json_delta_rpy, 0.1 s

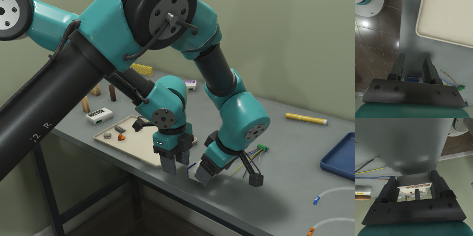R 591 -334 827, 3 48 -88, -100 9 1, 74. L 577 -230 817, 0 0 -100, 100 -5 0, 42. Camera -93 -788 1405, 69 56 -46, 59 -80 -8

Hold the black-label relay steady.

{"right": {"position": {"x": 12.7, "y": 6.8, "z": 4.4}, "rotation": {"roll": -1.7, "pitch": 1.2, "yaw": -4.9}, "grip": 0.68}, "left": {"position": {"x": 4.6, "y": 17.9, "z": 3.9}, "rotation": {"roll": 0.6, "pitch": -0.3, "yaw": -0.2}, "grip": 0.51}}
